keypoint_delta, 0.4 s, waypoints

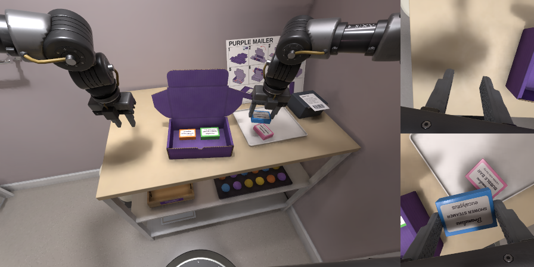R 231 438 481, 0 99 14, 99 1 -12, 69. L -251 406 405, 0 99 17, 100 -1 5, 36. Base. Head -4 49. Camera 1409, 0 75 66, 100 0 0

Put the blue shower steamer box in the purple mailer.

R393490447508502491490500506 L498501501501499500501499500 B500500500 E502501
